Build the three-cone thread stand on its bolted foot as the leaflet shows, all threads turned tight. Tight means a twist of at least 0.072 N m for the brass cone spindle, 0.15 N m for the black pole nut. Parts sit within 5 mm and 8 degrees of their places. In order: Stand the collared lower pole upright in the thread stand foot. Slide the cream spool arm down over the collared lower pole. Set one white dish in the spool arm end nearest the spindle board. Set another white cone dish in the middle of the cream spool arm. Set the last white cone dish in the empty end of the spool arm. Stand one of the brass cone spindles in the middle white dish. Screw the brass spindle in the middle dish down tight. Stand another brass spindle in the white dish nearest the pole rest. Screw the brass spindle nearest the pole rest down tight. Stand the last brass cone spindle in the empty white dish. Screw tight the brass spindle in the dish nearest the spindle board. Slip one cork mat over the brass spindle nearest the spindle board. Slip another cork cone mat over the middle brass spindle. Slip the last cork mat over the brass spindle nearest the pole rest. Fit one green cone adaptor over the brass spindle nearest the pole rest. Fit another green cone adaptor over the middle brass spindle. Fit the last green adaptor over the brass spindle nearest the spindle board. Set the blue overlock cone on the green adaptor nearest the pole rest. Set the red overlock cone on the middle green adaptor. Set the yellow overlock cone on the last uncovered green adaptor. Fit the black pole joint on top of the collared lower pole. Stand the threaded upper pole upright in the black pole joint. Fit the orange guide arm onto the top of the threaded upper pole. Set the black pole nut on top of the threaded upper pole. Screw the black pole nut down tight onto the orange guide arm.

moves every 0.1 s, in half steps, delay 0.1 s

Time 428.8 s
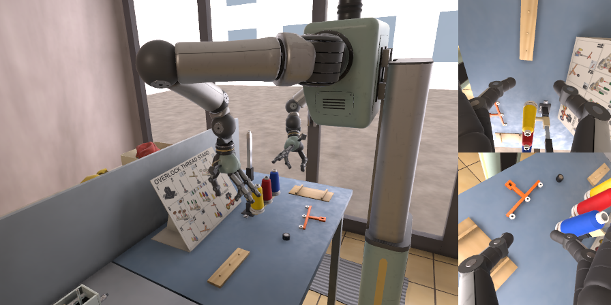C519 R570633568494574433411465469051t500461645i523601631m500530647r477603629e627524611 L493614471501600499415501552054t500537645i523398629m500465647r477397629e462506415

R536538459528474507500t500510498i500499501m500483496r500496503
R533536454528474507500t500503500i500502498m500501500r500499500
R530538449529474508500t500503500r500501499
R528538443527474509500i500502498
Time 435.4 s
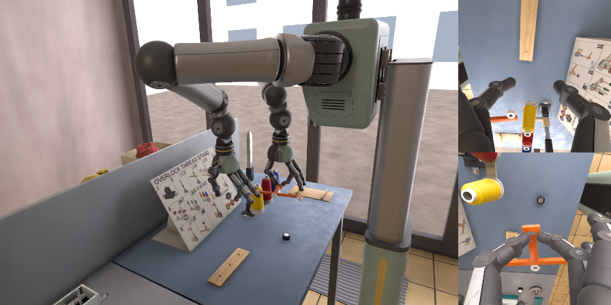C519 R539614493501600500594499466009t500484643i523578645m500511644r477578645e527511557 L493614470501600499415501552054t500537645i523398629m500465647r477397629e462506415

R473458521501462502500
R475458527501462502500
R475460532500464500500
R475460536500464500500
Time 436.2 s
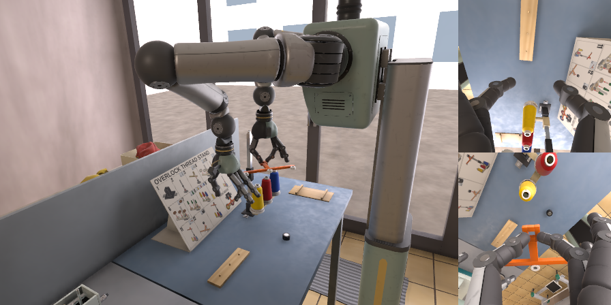C519 R526597507500600500597500523009t500484643i523578645m500511644r477578645e536493571 L493614470501600499415501552054t500537645i523398629m500465647r477397629e462506415

R479458553501462502500e538456535
R479458553501464502500
R480458552502464499500
R479458553502462499500
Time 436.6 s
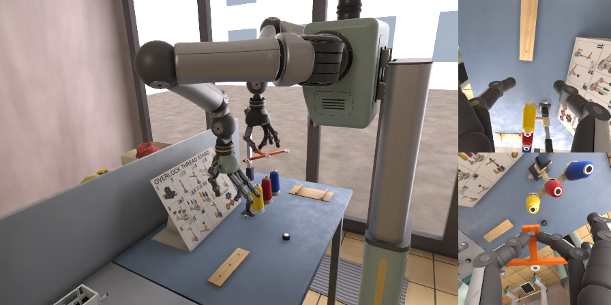C519 R521588519500600500587500549009t500484643i523578645m500511644r477578645e544484579 L493614470501600499415501552054t500537645i523398629m500465647r477397629e462506415

R480460552500462500500
R480458552500464500500
R480458552500464500500
R482460551500464500500
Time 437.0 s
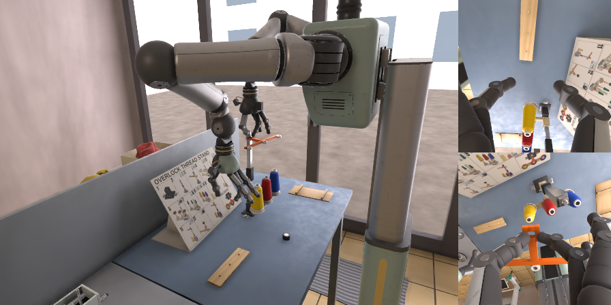C519 R516579530500600500570500571009t500484643i523578645m500511644r477578645e553477585 L493614471501600499415501552054t500537645i523398629m500465647r477397629e462506415

R484466543500470500500
R488474531500476500500
R493486516503486501500
hold
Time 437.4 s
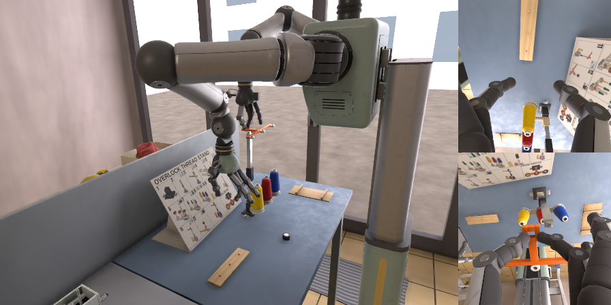C519 R512572539500600500554500584009t500484643i523578645m500511644r477578645e559473588 L493614471501600499415501552054t500537645i523398629m500465647r477397629e462506415

R502498499500500500500
hold
hold
hold
hold
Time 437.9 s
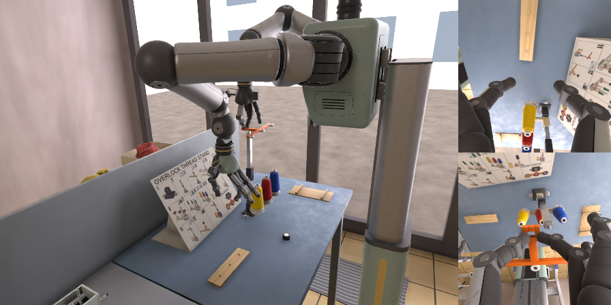C519 R512572539500600501553499585009t500484643i523578645m500511644r477578645e559472588 L493614471501600499415501552054t500537645i523398629m500465647r477397629e462506415

R504498500
R506498501
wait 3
R504500502
R506500506
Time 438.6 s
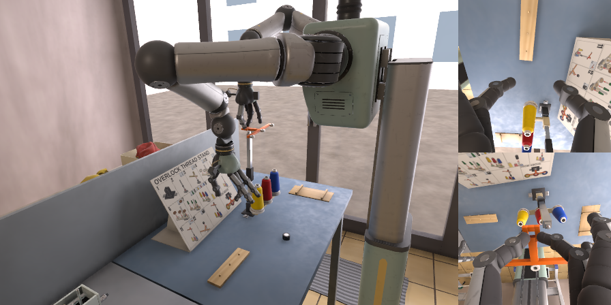C519 R512572539500600501553499585009t500484643i523578645m500511644r477578645e559472588 L493614471501600499415501552054t500537645i523398629m500465647r477397629e462506415

R508500509
R511498510498500501500
R510498508
R510500508e510496505
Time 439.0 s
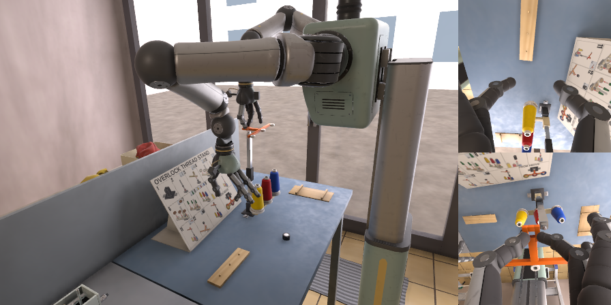C519 R513572541500600500553500585009t500484643i523578645m500511644r477578645e561473590 L493614470501600499415501552054t500537645i523398629m500465647r477397629e462506415

R508500509499502503500
R508500509
R511500510
R511500510
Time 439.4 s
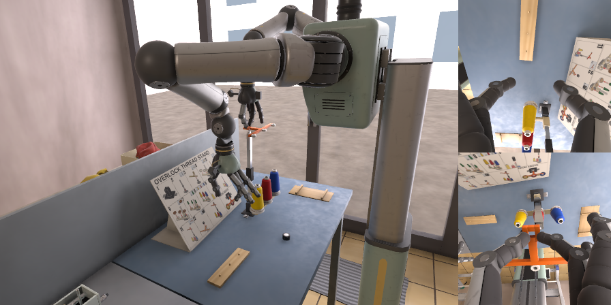C519 R514573543499600500554501584009t500484643i523578645m500511644r477578645e564472592 L493614470501600499415501552054t500537645i523398629m500465647r477397629e462506415

R508502509
R507504507
R506506506
R505506504
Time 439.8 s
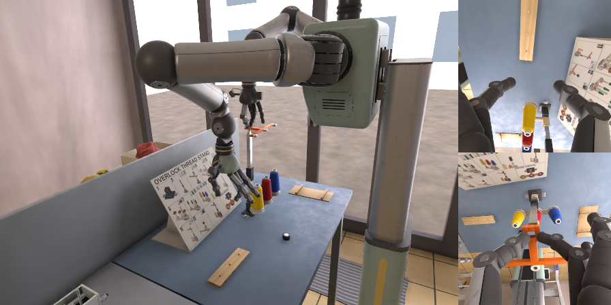C519 R516573545499600499554501584009t500484643i523578645m500511644r477578645e566473593 L493614471501600499415501552054t500537645i523398629m500465647r477397629e462506415

R503506501
R502508499
R502506499
hold
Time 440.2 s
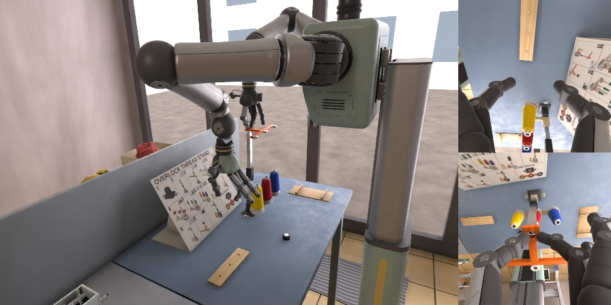C519 R516575545499600499554501584009t500484643i523578645m500511644r477578645e565474594 L493614471501600499415501552054t500537645i523398629m500465647r477397629e462506415

hold
R504498500
R504502500
R503504498
R502506499498500501500
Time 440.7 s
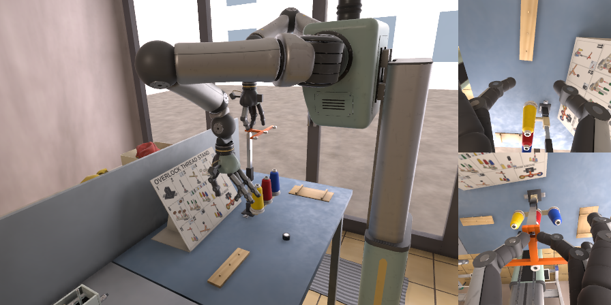C519 R516576545499600500554501584009t500484643i523578645m500511644r477578645e565474594 L493614471501600499415501552054t500537645i523398629m500465647r477397629e462506415

R502508499
R503498501
hold
hold
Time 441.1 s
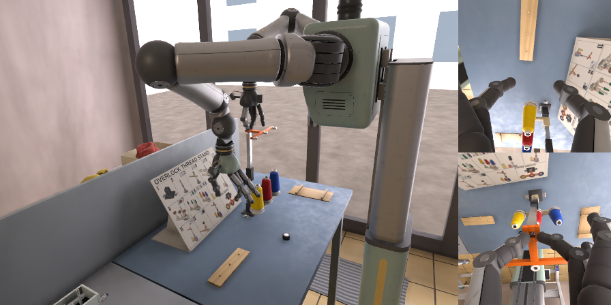C519 R516576545498600499554502584009t500484643i523578645m500511644r477578645e566475594 L493614470501600499415501552054t500537645i523398629m500465647r477397629e462506415

hold
hold
hold
hold
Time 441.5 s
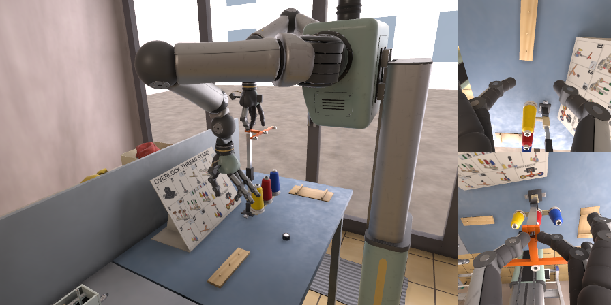C519 R516576545498600499554502584009t500484643i523578645m500511644r477578645e566475594 L493614471501600499415501552054t500537645i523398629m500465647r477397629e462506415

R503500498
hold
R502500496
R503504498
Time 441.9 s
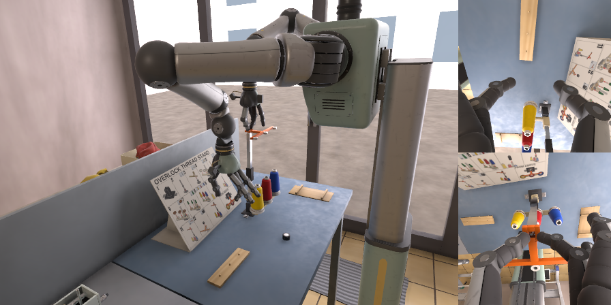C519 R516576545498600499554502584009t500484643i523578645m500511644r477578645e565475594 L493614471501600499415501552054t500537645i523398629m500465647r477397629e462506415

R502508499
R503510501
R503506501
hold
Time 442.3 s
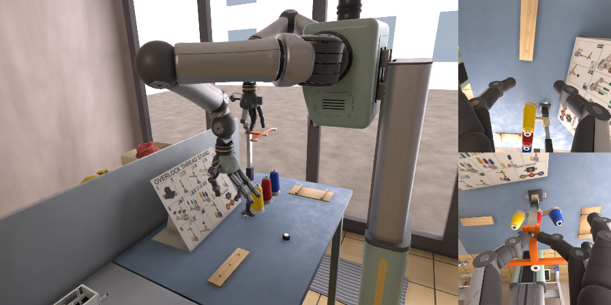C519 R516578545498600499554502584009t500484643i523578645m500511644r477578645e565476594 L493614471501600499415501552054t500537645i523398629m500465647r477397629e462506415

hold
R502498499
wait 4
R504500500501502502500t500519491m500473484r500501500
Rt500509495i500508496m500485492r500509496
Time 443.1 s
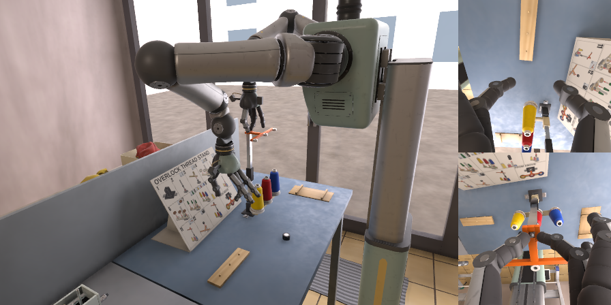C519 R516578545498600499554502584009t500484643i523578645m500511644r477578645e565476594 L493614471501600499415501552054t500537645i523398629m500465647r477397629e462506415

R502500499500500500500t500494500i500516491m500506500r500517491
R502500499t500485502i500518489m500518503r500517489
Rt500484502i500515490m500522503r500512492
Rt500484502i500511491m500516503
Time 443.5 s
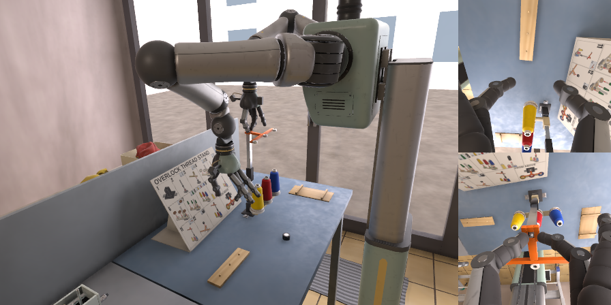C519 R516578545498600499555502584016t500481643i523591638m500515644r477593637e564476594 L493614471501600499415501552054t500537645i523398629m500465647r477397629e462506415

Rt500487501m500506500r500505496
R503494498t500490501m500501500
R505468492i500504496r500504496
R505446481502502499500t500502500i500504496r500504496
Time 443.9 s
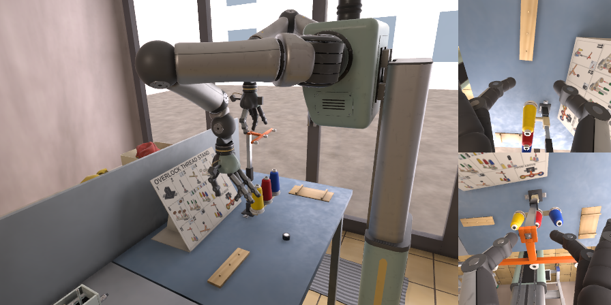C519 R516578545498600499555502584047t500465645i523599633m500530647r477598633e565476594 L493614471501600499415501552054t500537645i523398629m500465647r477397629e462506415

R508458444502506499500t500505500
R509482408500508500500
R510498390499510498500
R516500389501512497500i500504496e434492435
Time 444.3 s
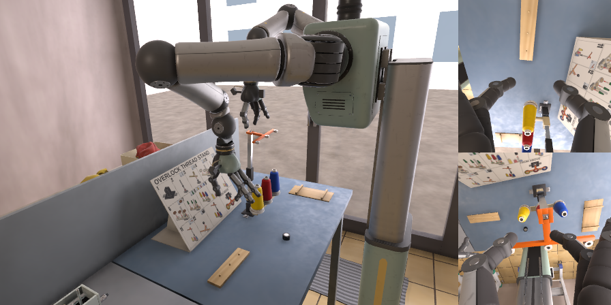C519 R517570534498600500558501582045t500467645i523598633m500530647r477598633e560471588 L493614471501600499415501552054t500537645i523398629m500465647r477397629e462506415

R531500394501512497500e444490436
R548498402500512500500
R568498416498512501500i500504496
R583502428499512498500
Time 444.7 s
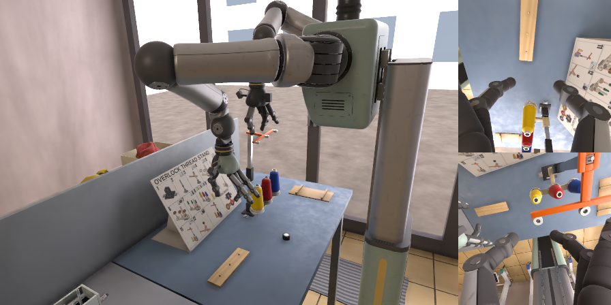C519 R523570510500600501565500576044t500468645i523598633m500530647r477598633e548469574 L492614470501600499415501552054t500537645i523398629m500465647r477397629e462506415

R586516438499512498500
R581534445499510498500
R562562460499508498500i500504496e454536448
R541588475i500506494e452556452
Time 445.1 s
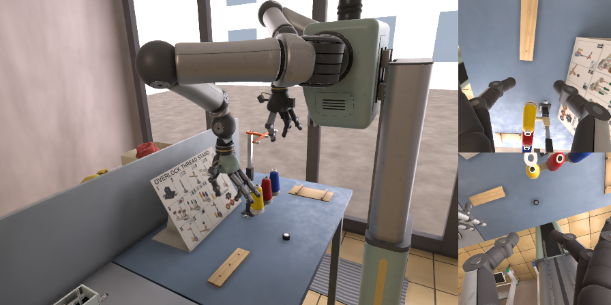C519 R540574496500600501571500571044t500468645i523598633m500530647r477598633e539471562 L493614470501600499415501552054t500537645i523398629m500465647r477397629e462506415

R522602486e455574464
R508606498e463582478
R504606502i500504496
R504608502
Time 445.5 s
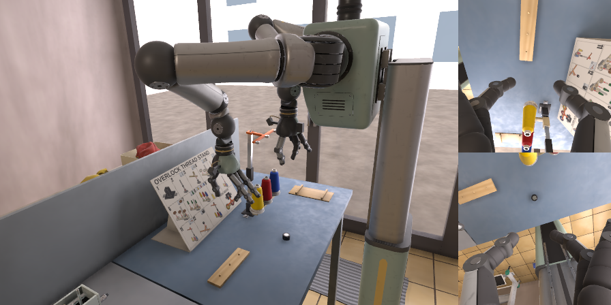C519 R545595492501600500572499569044t500468645i523599632m500530647r477598633e529486553 L492614470501600499415501552054t500537645i523398629m500465647r477397629e462506415

R504606502
R503606501e491602501
R503606501e505630520
R503606501i500504496e517634532
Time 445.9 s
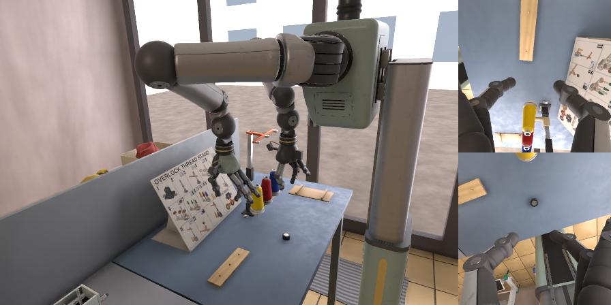C519 R546619492501600500572499569044t500468645i523598633m500530647r477598633e525507550 L493614470501600499415501552054t500537645i523398629m500465647r477397629e462506415

R504608502e528628527
R504608502e530608514
R503606501i500504496e535596511
R502600499e542592512
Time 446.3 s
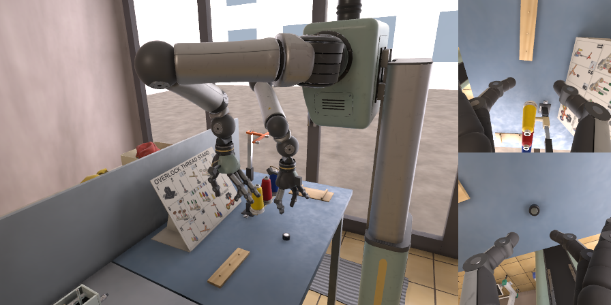C519 R546643492501600500572499569044t500468645i523598633m500530647r477598633e530534554 L493614471501600499415501552054t500537645i523398629m500465647r477397629e462506415

R503586501e547584516
R502564503i500504496e538560512
R502534503
hold
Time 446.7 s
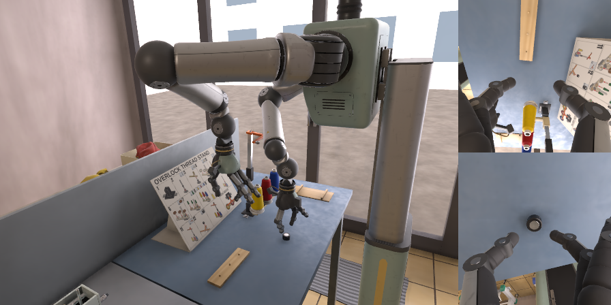C519 R546662492501600500572499569044t500468645i523598633m500530647r477598633e539552556 L493614470501600499415501552054t500537645i523398629m500465647r477397629e462506415

R502498499i500507494
R502498499
R502502499i500504496
R502514499499502498500i500501499
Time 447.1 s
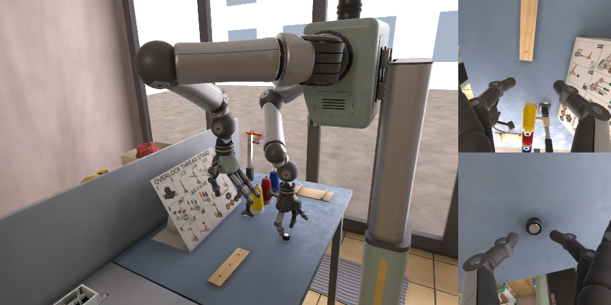C519 R546663492501600500572499569044t500468645i523602630m500530647r477598633e540552556 L493614470501600499415501552054t500537645i523398629m500465647r477397629e462506415

R501528497501504497500e514526496
R499534498i500503497e523536500
R502530499i500503497e522530501
R503518501
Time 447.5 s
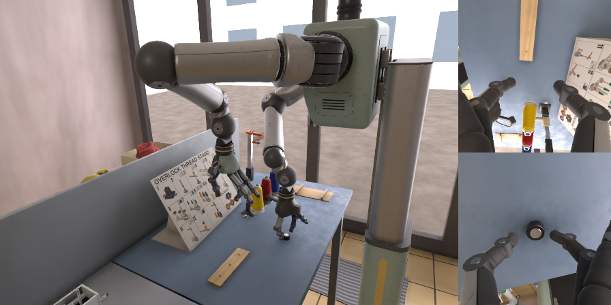C519 R546668492502600501573498568044t500468645i523601631m500530647r477598633e543557555 L493614470501600499415501552054t500537645i523398629m500465647r477397629e462506415

hold
hold
hold
hold
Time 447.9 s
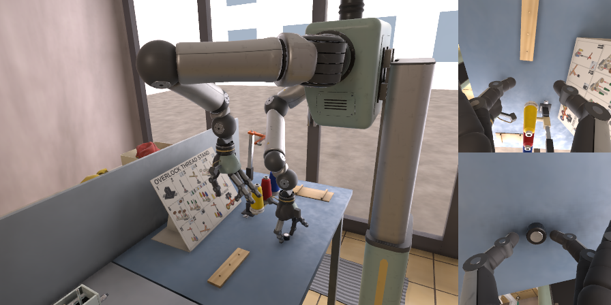C519 R546671491502600501573498568044t500468645i523601631m500530647r477598633e544559555 L493614470500600499415501552054t500537645i523398629m500465647r477397629e462506415

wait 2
Rt500504500i500502498m500497500
Rt500506500m500495500
hold
Rt500506499m500495500
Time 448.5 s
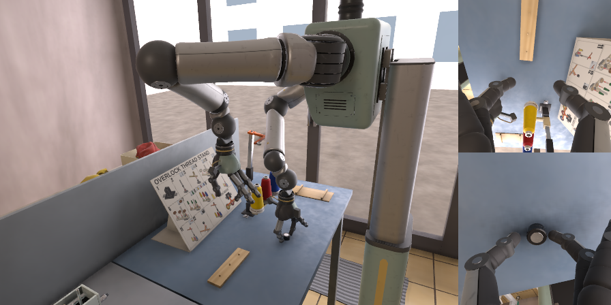C519 R546671491502600500573498568037t500471645i523600631m500526646r477598633e544559555 L493614470501600499415501552054t500537645i523398629m500465647r477397629e462506415

Rt500506499m500495500
Rt500506500m500495500
Rt500505500m500495500
Rt500505500m500495500
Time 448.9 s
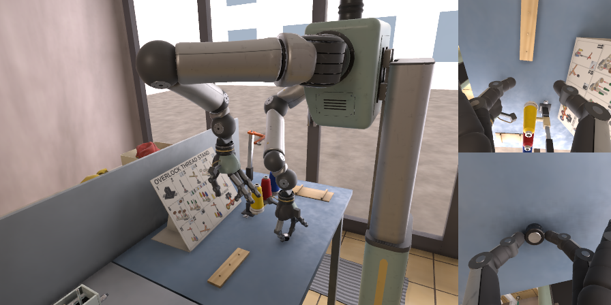C519 R546671492502600500573498568026t500477645i523600632m500521647r477598633e544559555 L493614470501600499415501552054t500537645i523398629m500465647r477397629e462506415

Rt500503499m500495498
Rt500512495i500500499m500480492r500502498
Rt500521491i500497502m500468484r500499501
Rt500524489i500494504m500465481r500496503
R502486503t500524489i500495504m500464481r500495504
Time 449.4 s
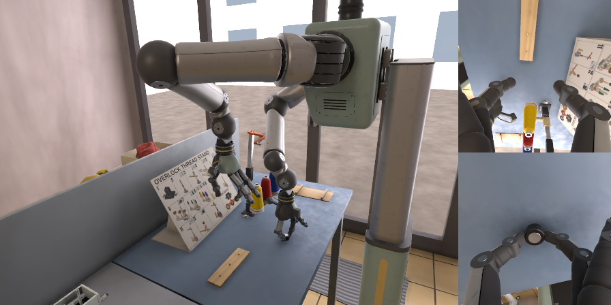C519 R546671492502600500573498568021t500480644i523597634m500519646r477597634e544559555 L493614470501600499415501552054t500537645i523398629m500465647r477397629e462506415

R502454503i500497502r500494504
R501424502500496500500i500499501r500494504
R502404499500492500500i500499501
R503394493500486500500i500498502r500495503
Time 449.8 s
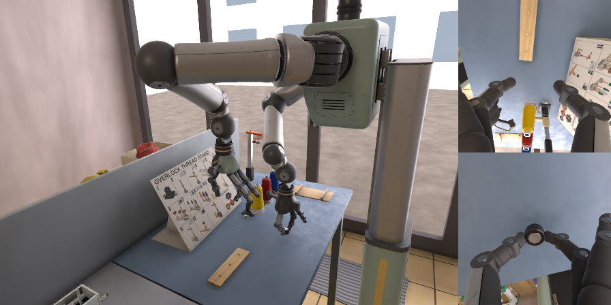C519 R545662492502600500572498569021t500480644i523590639m500519646r477590639e542555558 L492614471501600499415501552054t500537645i523398629m500465647r477397629e462506415

R500392493501478502500e456424494
R498394492503474501500i500499501r500496502e446402481
R498394492502472499500i500499500r500496502e447382474
R498394492502474499500e459386478
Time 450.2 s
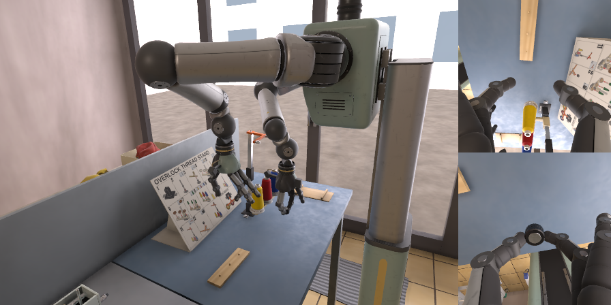C519 R545639491501600501562499579021t500480644i523588640m500519646r477586642e533539557 L493614470501600499415501552054t500537645i523398629m500465647r477397629e462506415

R496394493500474500500i500500499r500496502e470380481
R497396495500476500500e482384485
R494394494500478500500e492374486
R491394494502480499500r500497501e501386494
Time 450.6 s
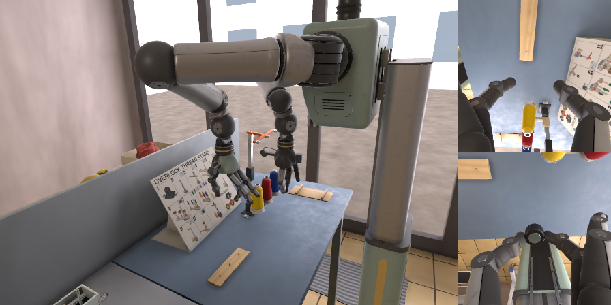C519 R543616489500600501545499589021t500480644i523584643m500519646r477581644e526513552 L493614470501600499415501552054t500537645i523398629m500465647r477397629e462506415

R489394493502482499500e511406503
R490396495500482500500e522394505
R486396497500484500500e530392510
R485394498500484500500e535410519
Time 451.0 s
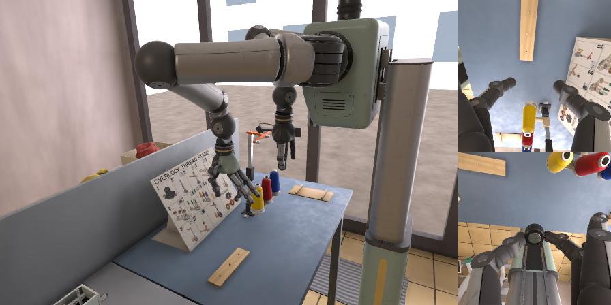C519 R540593488500600502532498595021t500480644i523584643m500519646r477578645e528489551 L493614470501600499415501552054t500537645i523398629m500465647r477397629e462506415

R483396503500482500500e538426528
R479404520500478500500e553414533
R474416542500472500500e564420547
R470436565500468500500e565448564
